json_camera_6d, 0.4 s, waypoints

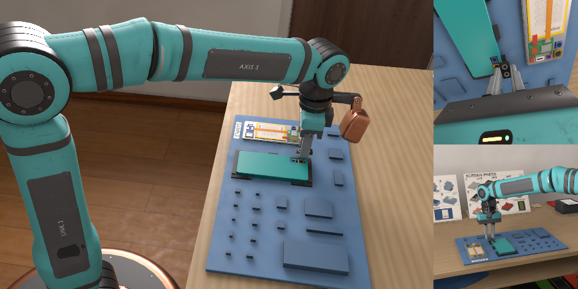R 209 8 971, -2 77 64, 15 -63 76, 20. Camera 666, 2 -77 -64
{"arm": {"position": [0.209, 0.008, 0.971], "rotation": [-0.989, -0.112, 0.100, 0.148, -0.634, 0.759], "gripper": 0.020}}

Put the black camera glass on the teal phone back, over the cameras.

{"arm": {"position": [0.192, 0.023, 0.962], "rotation": [-0.989, -0.112, 0.100, 0.148, -0.627, 0.765], "gripper": 0.018}}
